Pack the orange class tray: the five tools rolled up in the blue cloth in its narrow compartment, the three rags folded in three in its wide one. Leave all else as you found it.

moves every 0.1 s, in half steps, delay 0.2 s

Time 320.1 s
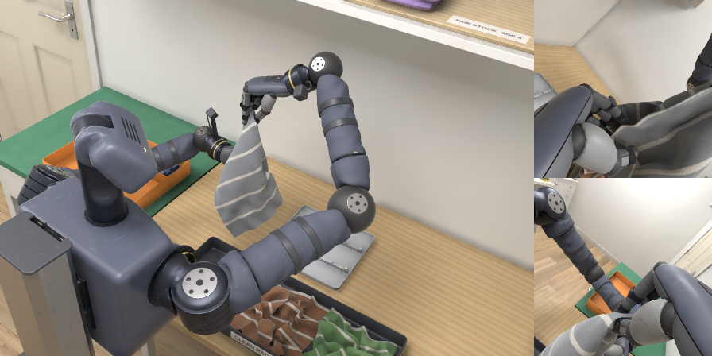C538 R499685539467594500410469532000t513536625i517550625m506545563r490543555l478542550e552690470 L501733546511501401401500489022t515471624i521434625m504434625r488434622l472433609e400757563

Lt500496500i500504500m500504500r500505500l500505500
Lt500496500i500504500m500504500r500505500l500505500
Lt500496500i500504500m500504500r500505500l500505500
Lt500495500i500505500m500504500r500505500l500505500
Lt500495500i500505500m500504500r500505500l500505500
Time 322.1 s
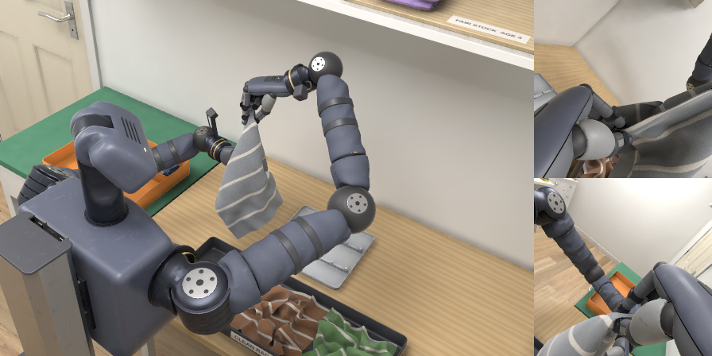C538 R499685539467594500410469532000t513536625i517550625m506545563r490543555l478542550e552690470 L501733546511501401401500489000t514453624i522446627m504451625r488453622l472451609e400757563

hold
hold
hold
hold
hold
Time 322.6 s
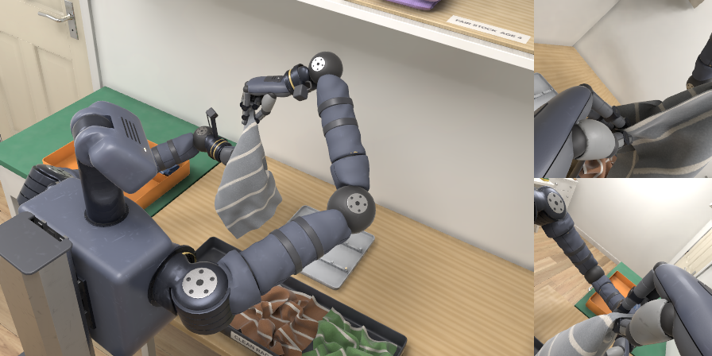C538 R499685539467594500410469532000t513536625i517550625m506545563r490543555l478542550e552690470 L501733546511501401401500489000t514453624i522446627m504451625r488453622l472451609e400757563

hold
hold
hold
hold
hold
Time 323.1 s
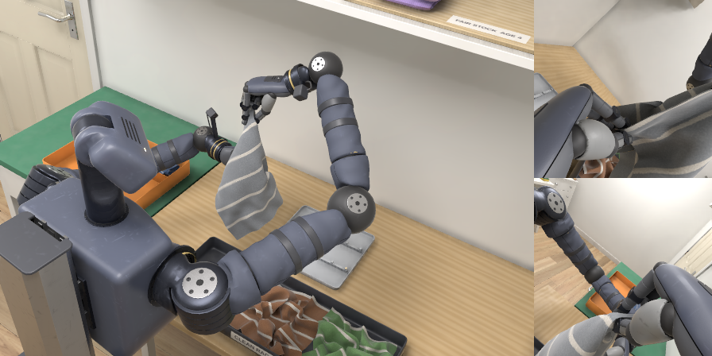C538 R499685539467594500410469532000t513536625i517550625m506545563r490543555l478542550e552690470 L501733546511501401401500489000t514453624i522446627m504451625r488453622l472451609e400757563

hold
hold
hold
hold
hold
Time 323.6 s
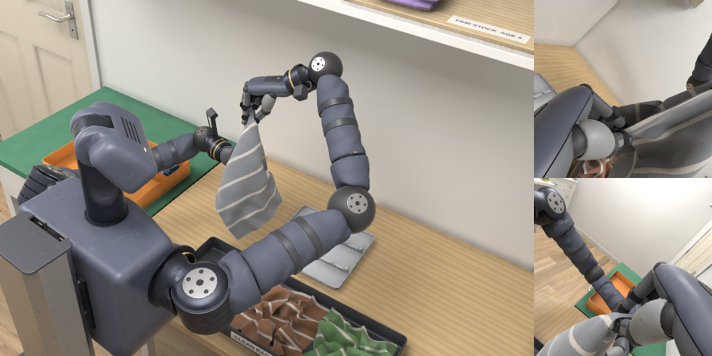C538 R499685539467594500410469532000t513536625i517550625m506545563r490543555l478542550e552690470 L501733546511501401401500489000t514453624i522446627m504451625r488453622l472451609e400757563

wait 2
R498500501501502497500 L485496510508494504500
R496502505501504494500 L472492519517490510500
R495504506501504494500 L467490523521490513500
R495504506501504494500 L467490523521490510500
R496504505501504494500 L470490523521488510500
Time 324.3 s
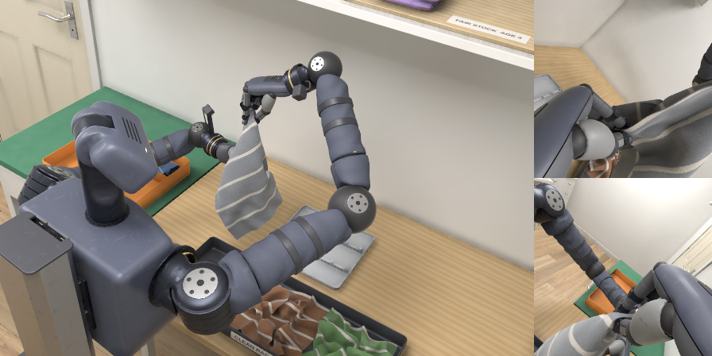C538 R499686539469595501410470533000t513536625i517550625m506545563r490543555l478542550e552689470 L498733548515507401401497485000t514453624i522446627m504451625r488453622l472451609e395754565

R496504505501504494500 L469490521521488513500
R496504505501504494500 L469490521521490513500
R496504505503504493500 L469490521521490513500
R496504505503504493500 L469490521522490511500
R496504505501504494500 L469490521522490511500e458460509
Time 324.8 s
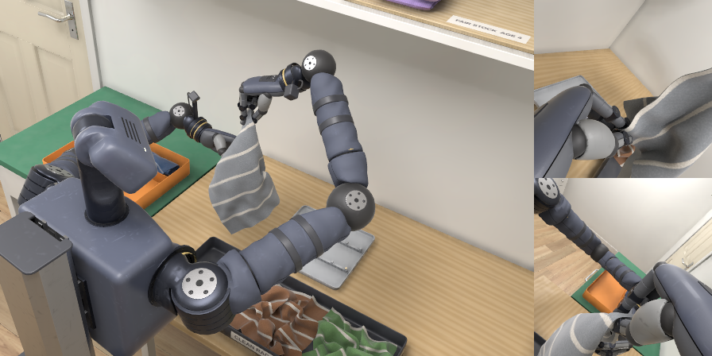C538 R498687541474596503410475536000t513536625i517550625m506545563r490543555l478542550e551688470 L490731554523528407404491474000t514453624i522446627m504451625r488453622l472451609e384745569

R495506506501504494500 L468488520520490511500
R493508507501504494500 L468486520520488511500
R494510509501504494500 L470486520521488513500
R496510508501504494500 L470484520521490513500
R496510508501504494500 L470484520521490513500
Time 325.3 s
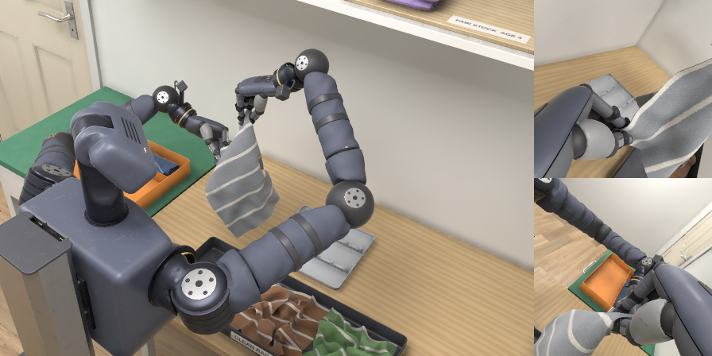C538 R497689543479598505410479539000t513536625i517550625m506545563r490543555l478542550e551687470 L481729561528548417409487462000t514453624i522445627m504451624r488453622l472451609e374735572

R494510509501504494500 L470484520522490511500
R493508507501504494500 L469486519521490510500
R493508507501504494500 L470486520520488511500
R493510507503504493500 L470486520521488513500
R494512509503504493500e497490499 L472484519521490513500
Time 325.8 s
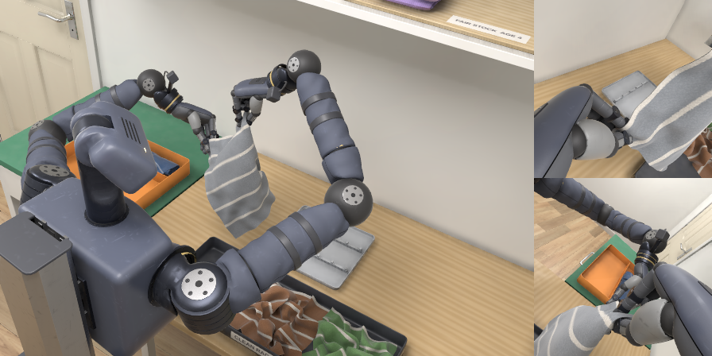C538 R495692545485599506411484542000t513536625i517550625m506545563r490543555l478542550e550686471 L473726567530567431414487450000t515453624i522445627m504452624r488453622l472451609e367727572

R494512509501504494500 L472484516521490513500
R493514507501504494500 L474484515522490511500
R491516508501504494500 L477484516522490511500
R492518510501504494500 L479484515520488511500
R492518510501504494500 L479484515520488511500
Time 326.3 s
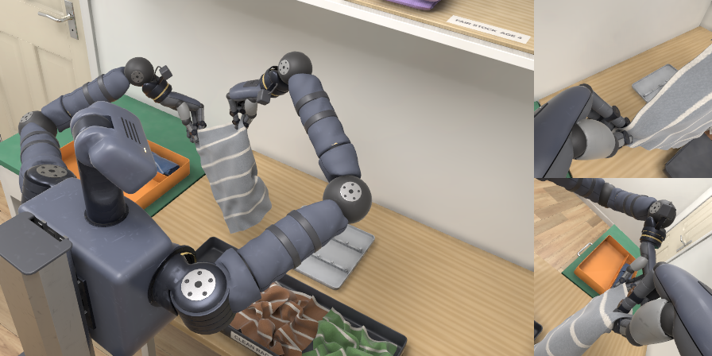C538 R494695548491599508412488545000t513536625i517550625m506545563r490543555l478542550e549685471 L465722573528582449422488439000t515453624i522445627m504452624r488453622l472451609e363720571

R492516510501504494500 L479484515521490513500
R491516508501504494500 L477484513521490513500
R493516507501504494500 L479484512521488513500
R493518507501504494500 L483484511522488511500
R494522509503504493500 L488486508522490511500
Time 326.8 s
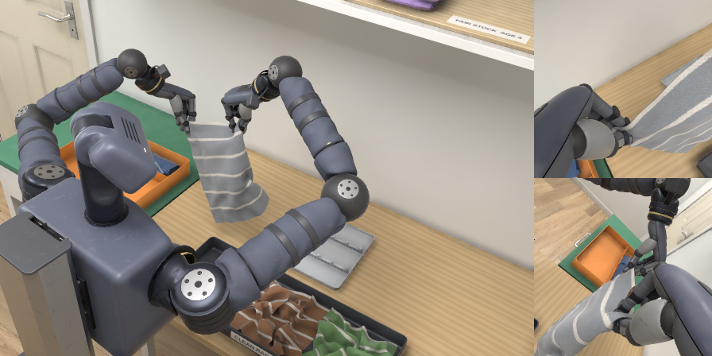C538 R492700550496600509413492549000t513537625i517550625m506545563r490543555l478542550e548685472 L459718577523592468430493429000t515453624i522445627m504452624r488453622l472451609e362715572

R493524507501504494500t504522492i504480491 L488486508521490513500
R495522506501506494500t503519494i503483493 L490486507521488513500
R495522506501504494500 L490486507521488513500
R495522506501504494500t504522492i504480491e497494502 L490486507521490513500
R493522507501504494500t504526490i504476489 L490486507520490511500
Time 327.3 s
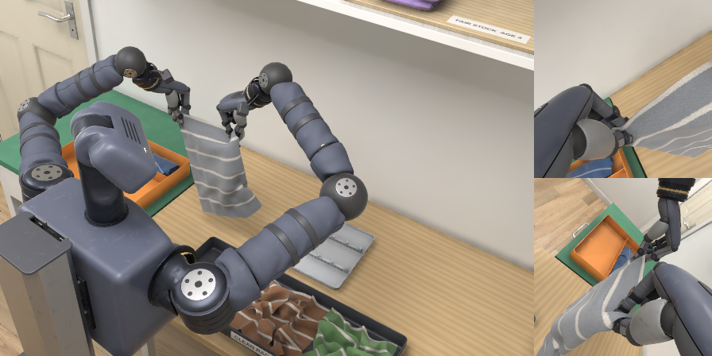C538 R490706553502599510415497552000t513537625i517550625m506545563r490543555l478542550e548685473 L455714581514598490438501421000t515453624i522445627m504452624r488453622l472451609e365710573

R495520506501504494500t505529488i506473487 L492488506520490511500
R497512502t505531486i506471484 L492494503513494508500
Rt505535483i506468481
R502500499t506536482i507466480
Ri507466480
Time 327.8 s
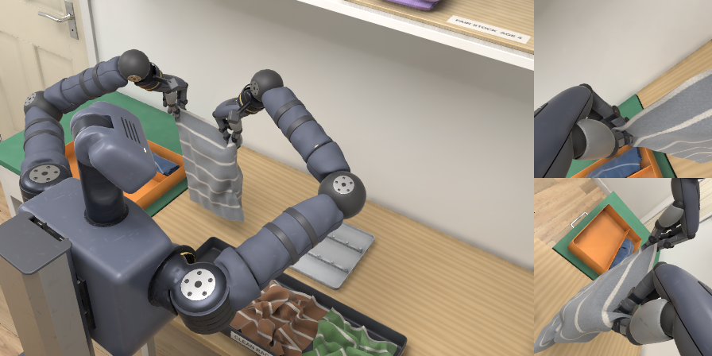C538 R488711555507599511416500555000t513537625i517550625m506545563r490543555l478542550e547685474 L452711583505600507445509417000t515453624i522445627m504453624r488453622l472451609e369707574

hold
hold
hold
hold
hold
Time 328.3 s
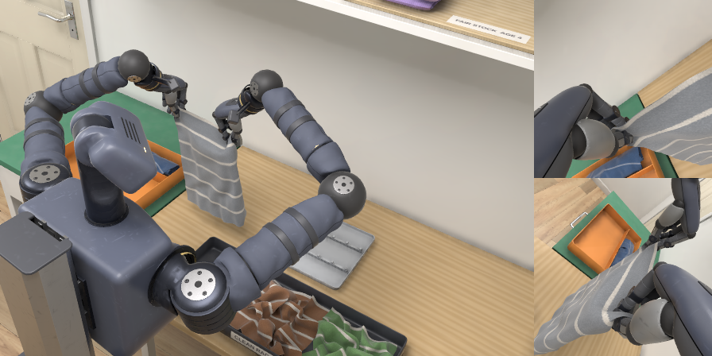C538 R488711555507599511416500555000t513538625i517551625m506545563r490543555l478542550e547685474 L452711583504600508445509417000t515453624i522445627m504453624r488453622l472451609e369707574

hold
hold
hold
hold
hold
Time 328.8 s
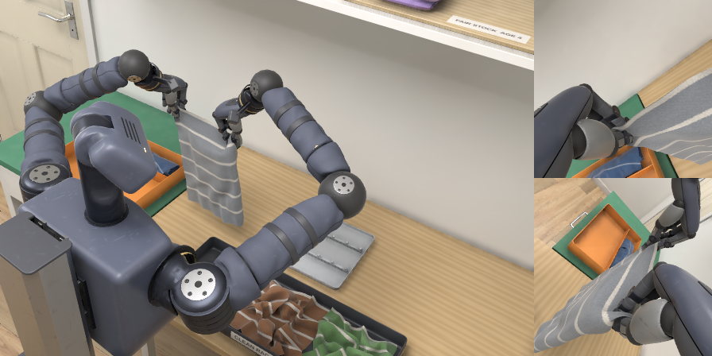C538 R488711555507599511416500555000t513538625i517551625m506545563r490543555l478542550e547685474 L452711583504600508445509417000t515453624i522445627m504453624r488453622l472451609e369707574

hold
hold
hold
hold
hold
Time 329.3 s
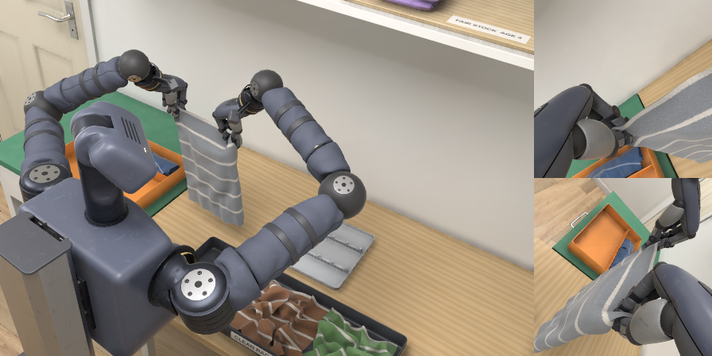C538 R488711555507599511416500555000t513538625i517551625m506545563r490543555l478542550e547685474 L452711583504600508445509417000t515453624i522445627m504453624r488453622l472451609e369707574

hold
hold
hold
hold
hold
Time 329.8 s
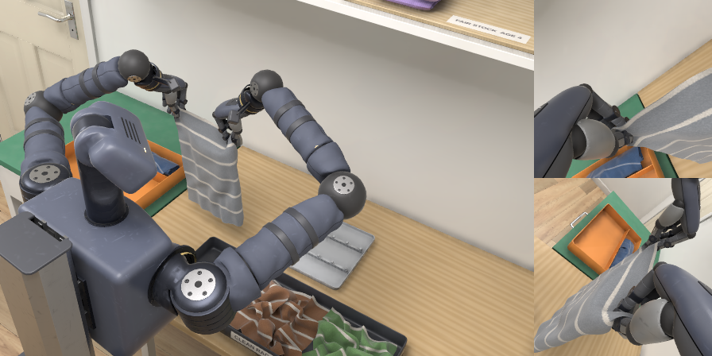C538 R488711555507599511416500555000t513538625i517551625m506545563r490543555l478542550e547685474 L452711583504600508445509417000t515453624i522445627m504453624r488453622l472451609e369707574

hold
hold
hold
hold
R502500499502502499500
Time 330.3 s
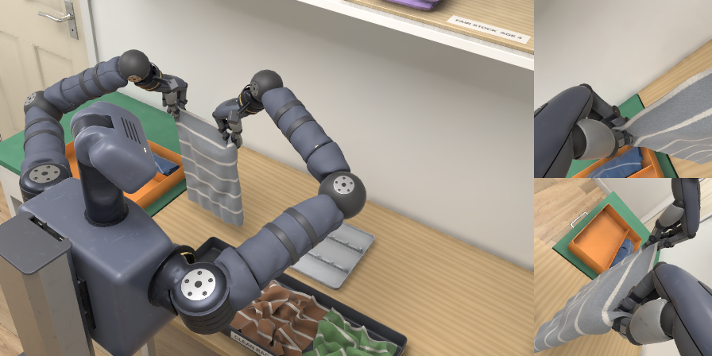C538 R488711555507599511416500555000t513538625i517551625m506545563r490543555l478542550e547685474 L452711583504600508445509417000t515453624i522445627m504453624r488453622l472451609e369707574

R501506502502512499500 L499506503
R499510503500524500500 L498512504
R498512504500528500500t506535483 L497514502
R498512504500528500500 L495514503
R498514501500528500500 L495514503
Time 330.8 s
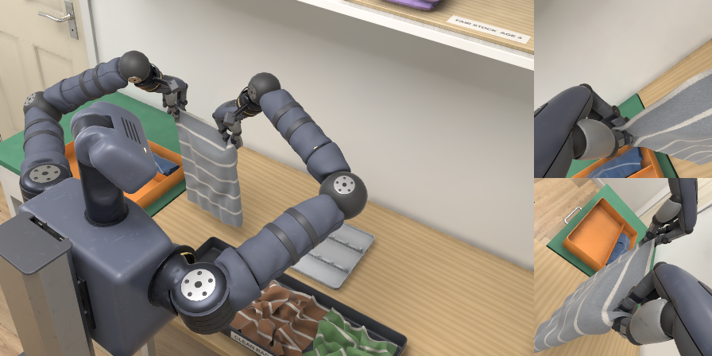C538 R488712555508599511421500562000t513538625i517551625m506545563r490543555l478542550e547684473 L452712583504600508445509417000t515453624i522445627m504453624r488453622l472451609e368707574

R498514501499528498500e495478493 L495514503
R498514504499528498500e492474496 L497514502
R498514504500528500500 L495514503
R498514504500530500500 L493514505
R499514503500530500500 L496514505
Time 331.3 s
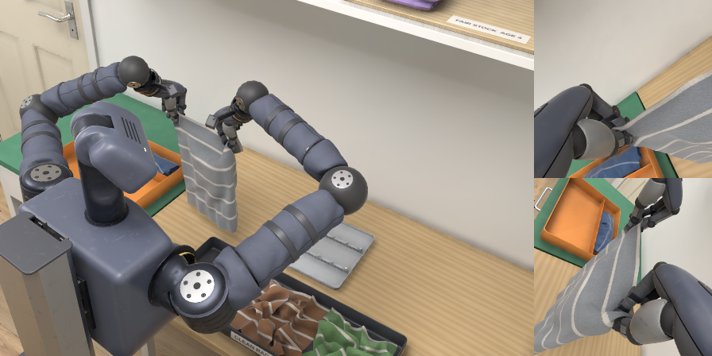C538 R487716556511599508440500580000t513538625i517551625m506545563r490543555l478542550e547680472 L451716584504600508445509417000t515453624i522445627m504453624r488453622l472451609e365709573

R499512503500528500500 L496514505
R499514503499528498500 L495514503
R499514503499530498500 L495514503
R499514503500528500500 L495514503
R501508502500516500500
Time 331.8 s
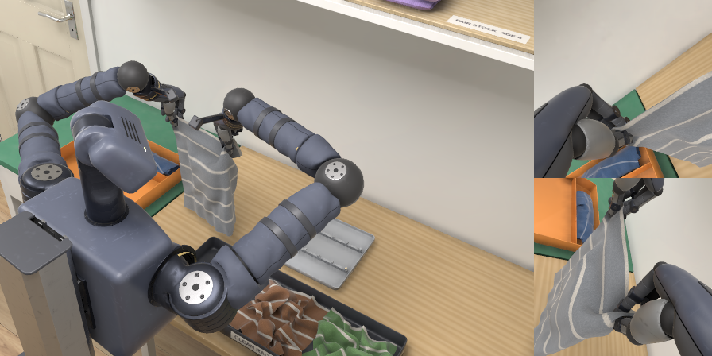C538 R486720557512599505462500593000t512538625i517551625m506545563r490543555l478542550e544675473 L450720585504600507445509417000t515453624i522445627m504453624r488453622l472451609e363710572

Re494490499
R503500498499502498500
hold
hold
hold
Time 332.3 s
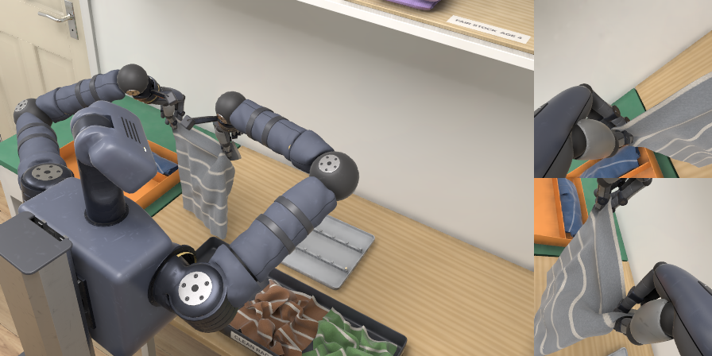C538 R486722558513599503474500597000t512538625i517551625m506545563r490543555l478542550e542673474 L450722585504600508445509417000t515453624i522445627m504453624r488453622l472451609e362711572

R504500499
hold
hold
hold
hold
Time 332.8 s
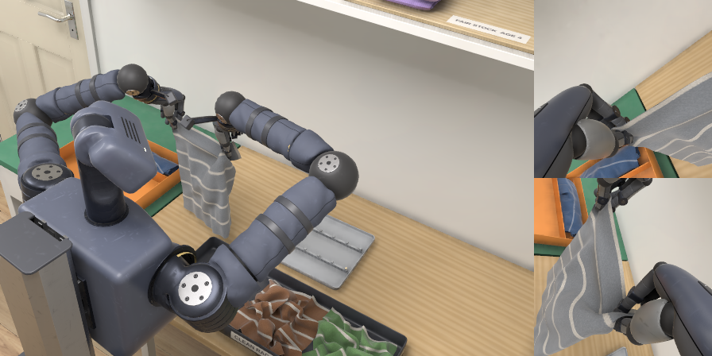C538 R486722558513599503474500597000t512538625i517551625m506545563r490543555l478542550e541673474 L450722585504600508445509417000t515453624i522445627m504453624r488453622l472451609e362711572

hold
hold
hold
hold
hold
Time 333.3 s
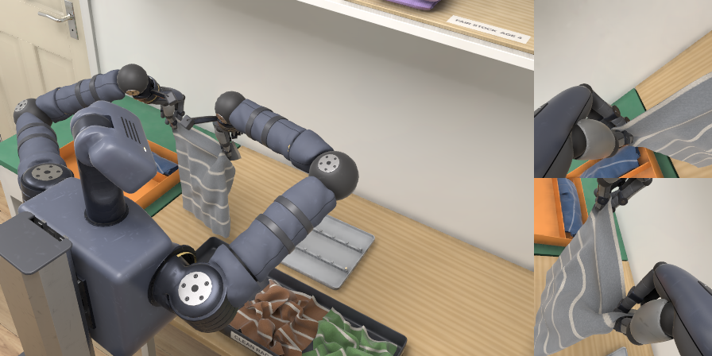C538 R486722558513599503474500597000t512538625i517551625m506545563r490543555l478542550e541673474 L450722585504600508445509417000t515453624i522445627m504453624r488453622l472451609e362711572

hold
hold
R513500501499506503500 L503498501
R519500504499510506500 L510498500
R525502505497510507500 L513498498
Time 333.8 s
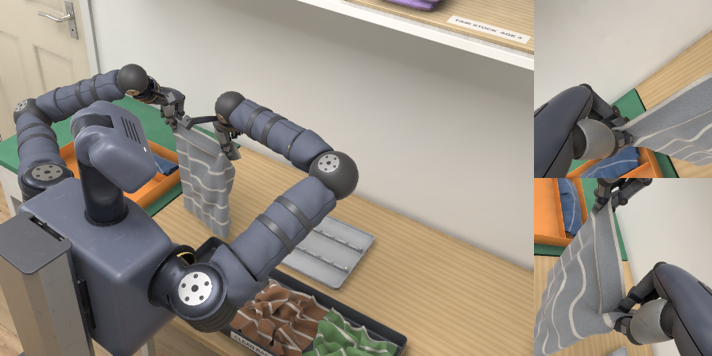C538 R486722558513599503474500597000t512538625i517551625m506545563r490543555l478542550e541673474 L450722585504600508445509417000t515453624i522445627m504453624r488453622l472451609e362711572

R525502505497510507500 L513498498
R525500505497510507500 L512496499
R524500503499510506500 L512496499
R524500503500510507500 L512496499e508492504
R525502505498510508500 L513498498
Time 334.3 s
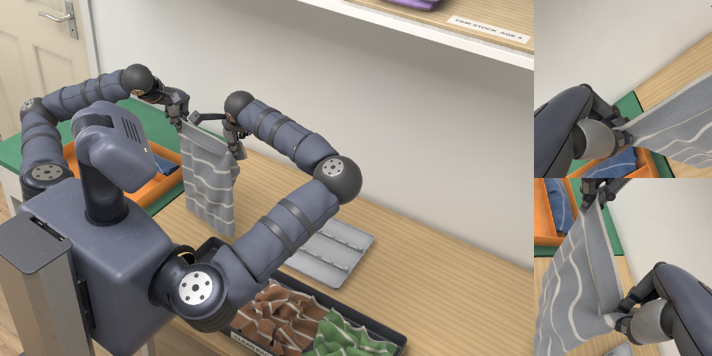C538 R491722559507600501482500598000t511539625i517550625m506545563r490543555l478542550e544674472 L453721585504600508445509417000t515453624i522445627m504453624r488453622l472451609e366711573

R525502505497510507500 L513496498
R524500503497510507500 L512498499
R517500503
L500498500
hold
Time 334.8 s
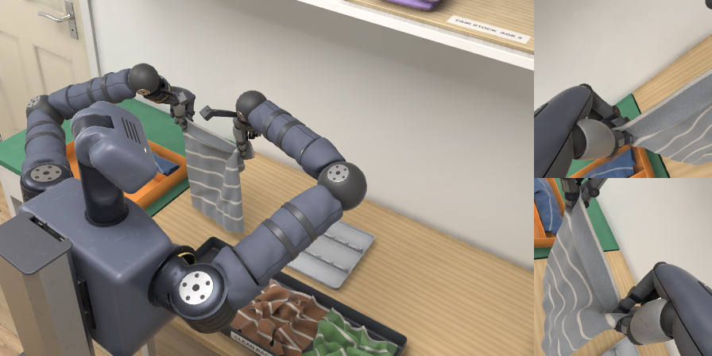C538 R496723560500600500491500600000t511539624i517550625m506545563r490543555l478542550e546677471 L457721584504600508445509417000t515453624i522445627m504453624r488453622l472451609e369710575

hold
R503500498
hold
hold
hold
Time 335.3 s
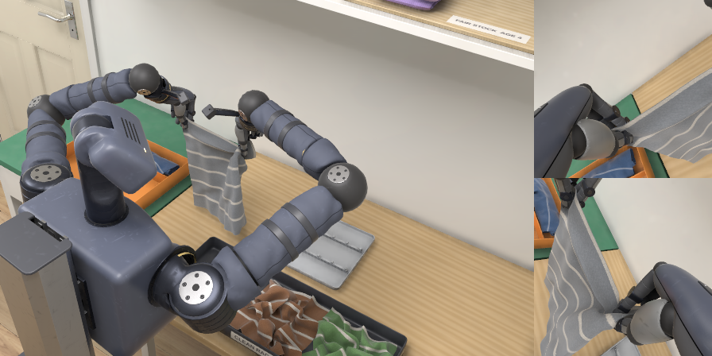C538 R496723561499600500491500600000t511539624i517550625m506545563r490543555l478542550e546677471 L457720584504600508445509417000t515453624i522445627m504453624r488453622l472451609e370710575

hold
hold
hold
hold
hold
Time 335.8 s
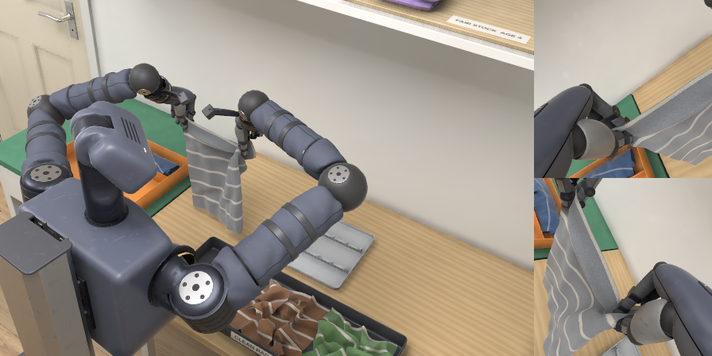C538 R496723561499600500491500600000t511539624i517550625m506545563r490543555l478542550e546677471 L457720584504600508445509417000t515453624i522445627m504453624r488453622l472451609e370710575

hold
hold
hold
hold
hold
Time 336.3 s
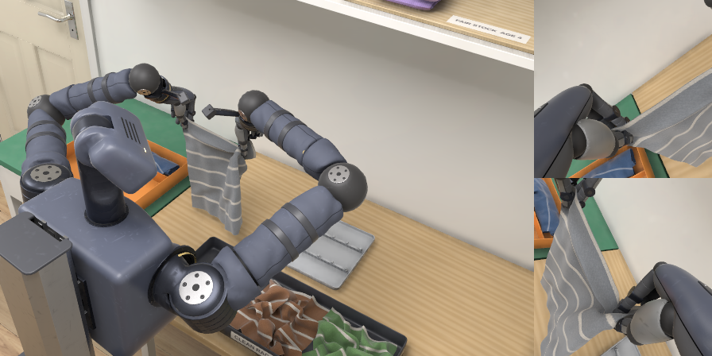C538 R496723561499600500491500600000t511539624i517550625m506545563r490543555l478542550e546677471 L457720584504600508445509417000t515453624i522445627m504453624r488453622l472451609e370710575

hold
hold
hold
hold
R505498497500502500500 L500496500
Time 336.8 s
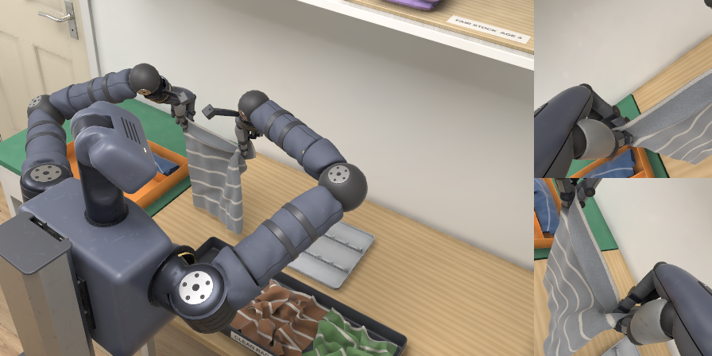C538 R496723561499600500491500600000t511539624i517550625m506545563r490543555l478542550e546677471 L457720584504600508445509417000t515453624i522445627m504453624r488453622l472451609e370710575

R507492493498502508500 L504482495503504501500
R510486490499502516500 L508464490507508503500
R512486489498502518500 L511456488507510503500
R511486488499502520500 L513454487507510503500
R511484488497502521500 L511454488506510505500
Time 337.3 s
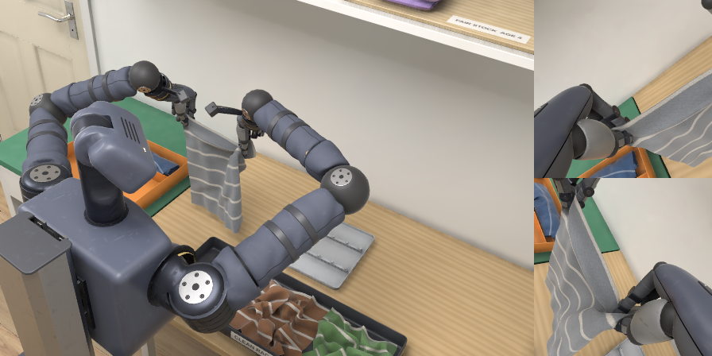C538 R497721560493600500492500600000t511539624i517550625m506545563r490543555l478542550e548678469 L458717583504599510442510419000t515453624i522445627m504453624r488453622l472451609e372708575

R508484487497502521500 L510454486506510505500
R511484488497504521500e515510480 L510454486507512503500
R511484488499502520500 L510454486507512503500e514468500
R511484488499502520500 L510454486507510503500e508458497
R508486487497502521500 L513454487508510504500e512458497
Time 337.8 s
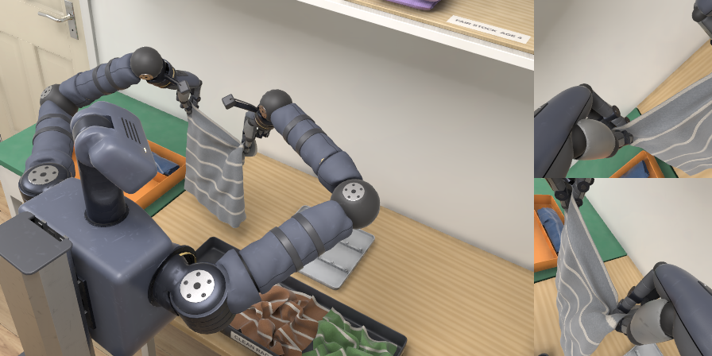C538 R498717557475597498494500600000t511539624i517550625m506545563r490543555l478542550e552682464 L461705580501599516434513426000t515453624i522445627m504452624r488453622l472451609e379702577

R505488489498502518500 L516456484507510503500e511458495
R503490491498502518500 L518458483508510502500e510458493
R500490490498502518500 L518458480510510500500e515464494
R499490491500502517500 L520458479509510499500e521470495
R498490489500502517500 L520460479507512500500e521472495
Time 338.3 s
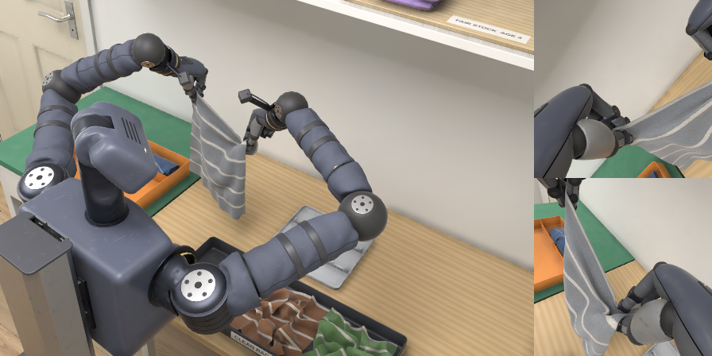C538 R498713554458591498496500600000t510539624i517549625m506545563r490543555l478542550e556686460 L465693576500597523428516433000t515453624i522445627m504452624r488453622l472451609e383691576

R499492491500502517500 L518460480508512502500e516466491
R497492492500502517500t508531486i506470483 L518460480510510500500e511460488
R496490491500500517500t508527489i505474487 L520460479510510500500e514464488
R498490489500500517500t508530486i505472484 L518460480510510500500
R496492491500502517500t509534484i506469482 L518460480507510500500
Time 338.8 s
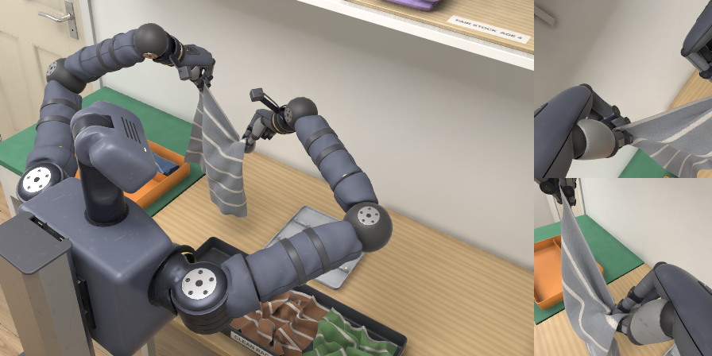C538 R497710552443582499498500600000t510539624i517549625m506545563r490543555l478542550e558690457 L470683571502595531421520442000t515453624i522445627m504452624r488453622l472451609e387682573

R497492492500502517500t509536483i507468480 L519460482507510500500
R497492492498502518500 L518460480510510500500
R497492492500502517500 L518460480510508500500
R496494491499500516500 L516462481509508499500
R498498494498500508500 L511474488504506499500
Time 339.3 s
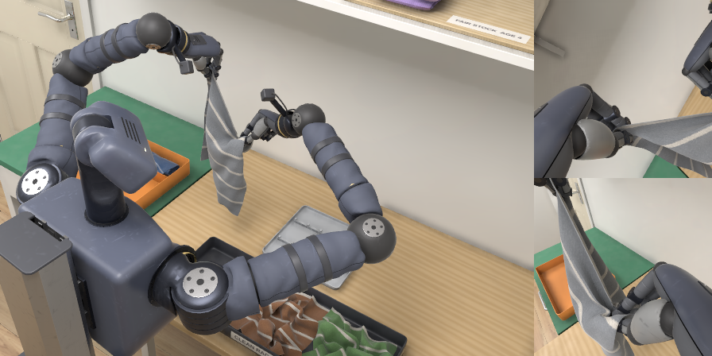C538 R496707550431572499499500600000t510538624i518548625m506545563r490543555l478542550e560695454 L476672566504592538416524451000t515453624i522445627m504452624r488453622l472451609e394674571

hold
hold
hold
hold
hold
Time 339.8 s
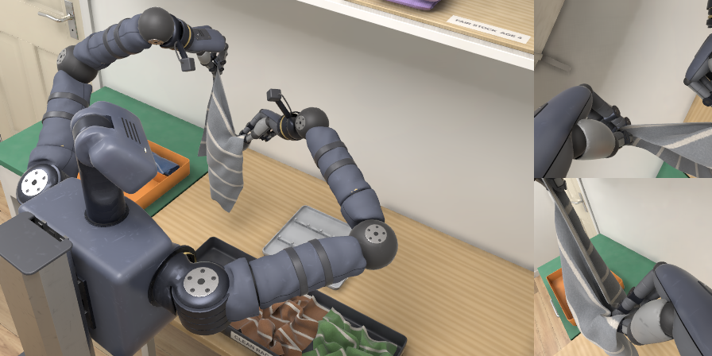C538 R495705549425566500499500600000t509538624i518548625m506545563r490543555l478542550e561697453 L478667564505591542414526456000t515453624i522445627m504452624r488453622l472451609e397671569

hold
hold
hold
hold
Ri506469481
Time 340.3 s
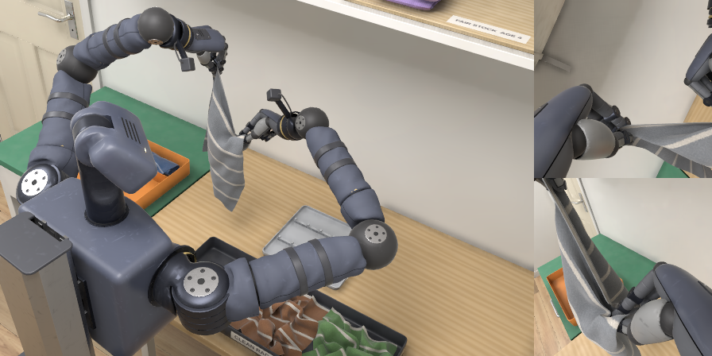C538 R495705549425566500499500600000t509538624i518548625m506545563r490543555l478542550e561697453 L478667564505591542414526456000t515453624i522445627m504452624r488453622l472451609e397671569

Rt508527489i503480490m500499503r500499501
Rt506507499i500504501m500498521r500495510l501498502
Rt505476503i501537504m498517550r499499539l504492521
Rt507461502i502552501m498552558r497534563l501507548
Rt504458500i503544499m498559541r494566555l495544555
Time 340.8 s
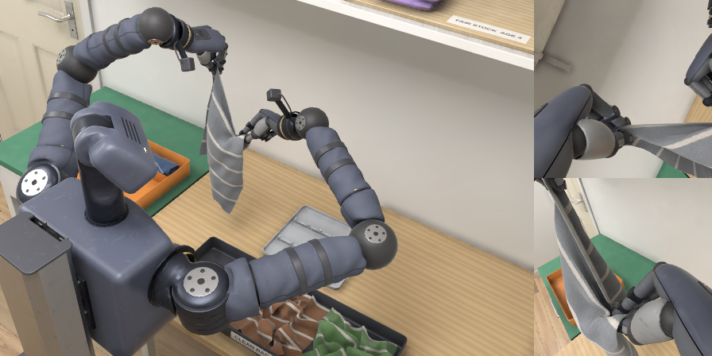C538 R495705549425566500499500600000t509539624i518549625m506543568r490541557l478542551e561697453 L478667564505591542414526455000t515453624i522445627m504452624r488453622l472451609e397671569

Rt501469496m500543514r498565528l491566533
Rt500481496i502511497r500538503l494555506
Rm500510499r502513498l498524495
Rl499509496
Rl499505498
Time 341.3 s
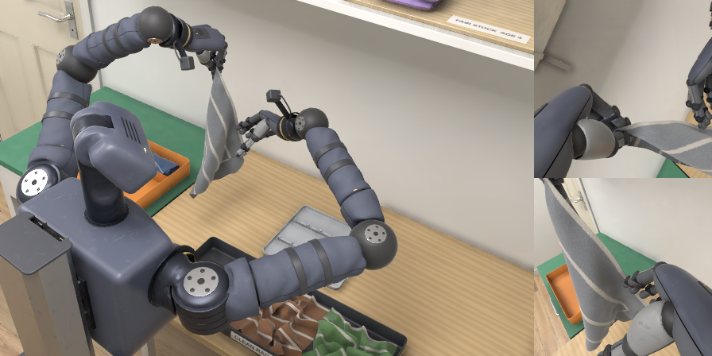C538 R495706549426567499499500600092t515493624i521601626m504599626r487603623l473593607e561697453 L478667564506591542414526455000t515453624i522445627m504452624r488453622l472451609e396671569

Rl499505498
R505502494501500504500t500512501i500493501m500492500r500493500l500497502
R516510484501504512500t500515502i500488501m500488500r500488500l500491504
R526518477500506517500t500508501i500487500m500488500r500489500l500493504
R530520477501506519500t500505500i500496500m500495500r500496500l500493503
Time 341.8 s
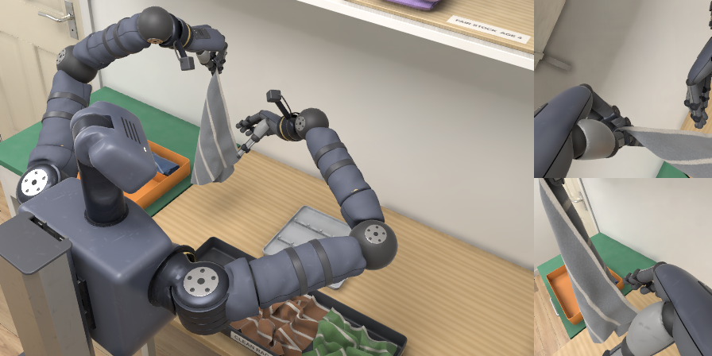C538 R496706548425566499499500600096t515490623i521604625m504605625r488605622l472603603e561698452 L478667564506591542414526455000t515453624i522445627m504452624r488453622l472451609e397671569

R529520478501506519500t500503500i500497500m500495500r500496500
R527520476501506519500t500507500m500499500r500496500
R524524479501506519500t500502500m500498500r500499500
R520530486501510523500t500505500i500498500m500498500r500498500e505536461
R516536491505512528500t500498500i499500500e503540462
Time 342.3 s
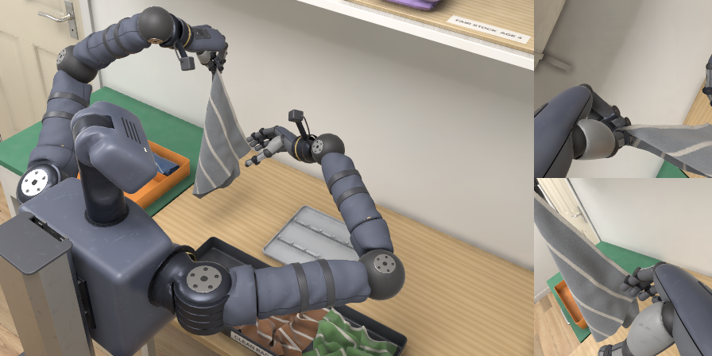C538 R503711542415553504505500600074t515503625i521591626m504592625r488593622l472593608e565708442 L478667564506591542414526455000t515453624i522445627m504452624r488453622l472451609e397671569

R516540491505512528500m500499500e500550464
R514540493503510529500i500501500e497554468
R514536493505510528500t500499500e494552470
R512538492505510528500
R512538492503512529500
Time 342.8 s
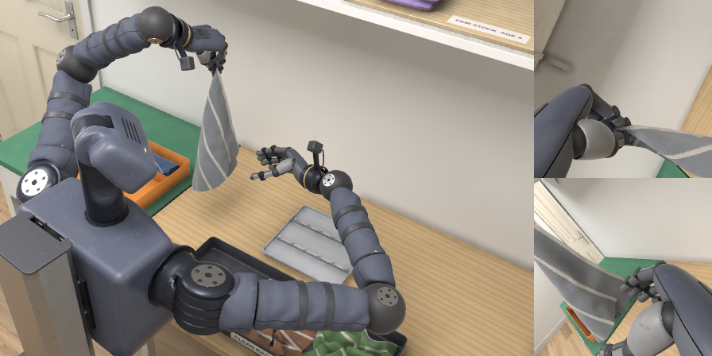C538 R507720540406530514515500599073t515503625i521591626m504591625r488591622l472592608e565720431 L478667564506591542414526455000t515453624i522445627m504452624r488453622l472451609e397671569

R511532495503510525500
R507516495
R502504499
hold
hold
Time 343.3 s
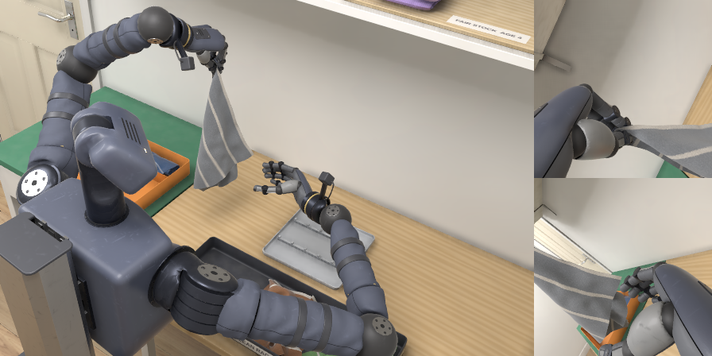C538 R510727539403508523523501597073t515503625i521591626m504591625r488591622l472592608e563733425 L478667564506591542414526456000t515453624i522445627m504452624r488453622l472451609e397671569

hold
hold
hold
hold
hold
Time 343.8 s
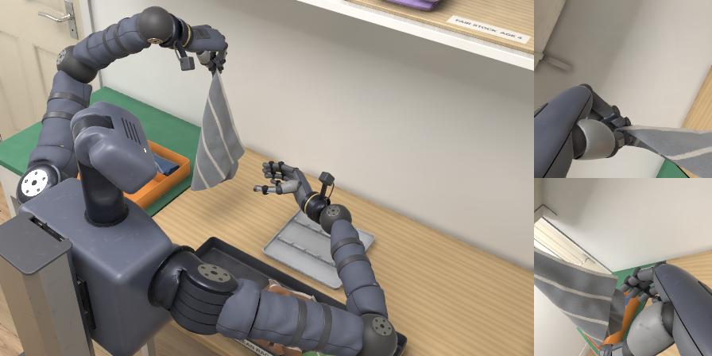C538 R510727539403509523523501597073t515503625i521591626m504591625r488591622l472592608e563733425 L478667564506591542414526455000t515453624i522445627m504452624r488453622l472451609e397671569

hold
hold
hold
hold
hold
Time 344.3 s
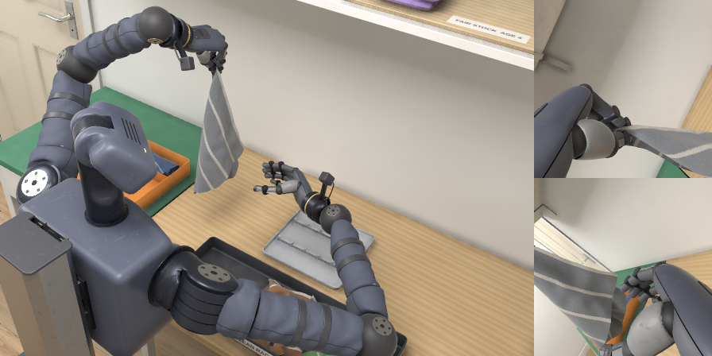C538 R510727539403509523523501597073t515503625i521591626m504591625r488591622l472592608e563733425 L478667564506591542414526455000t515453624i522445627m504452624r488453622l472451609e397671569

hold
hold
hold
hold
hold
